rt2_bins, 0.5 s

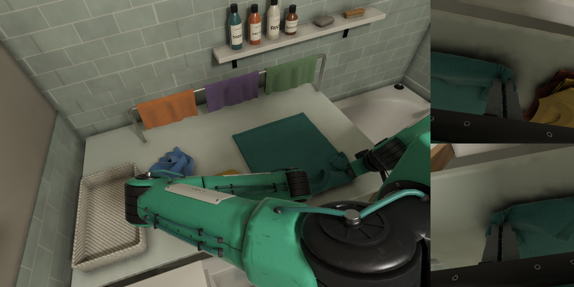R 411 -144 38, 38 0 -92, -1 100 -1, 4. L 402 149 46, 36 -1 -93, 0 100 0, 4. Base. Camera 32 381 820, 66 -10 -74, -28 -95 -13

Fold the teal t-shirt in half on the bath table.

0 99 128 130 129 120 127 250 101 128 130 129 118 128 246 128 128 128
